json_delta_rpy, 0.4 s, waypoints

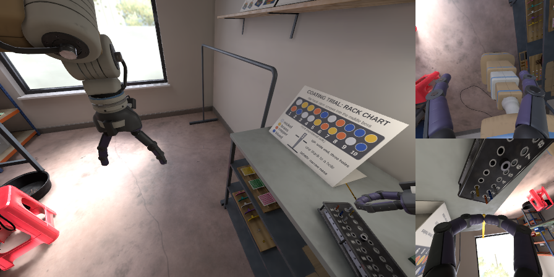R 342 -440 928, 44 41 -80, -46 87 19, 0, tips 0 -9 130, 0 7 131. L 400 177 1058, 0 0 -100, 0 -100 0, 126, tips 0 75 146, 0 -74 147. Base. Head -2 36. Camera 112 -5 1335, 81 -2 -59, -3 -100 0

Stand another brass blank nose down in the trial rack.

{"right": {"position": {"x": -8.2, "y": -3.4, "z": 6.3}, "rotation": {"roll": 25.2, "pitch": 21.8, "yaw": -30.8}, "thumb": {"thumb_x": 0.0, "thumb_y": 5.0, "thumb_z": -4.0}, "index": {"index_x": 0.0, "index_y": -7.6, "index_z": -4.5}}, "left": {"position": {"x": 0.2, "y": -0.1, "z": 0.0}, "rotation": {"roll": 0.1, "pitch": -0.1, "yaw": 0.0}}}
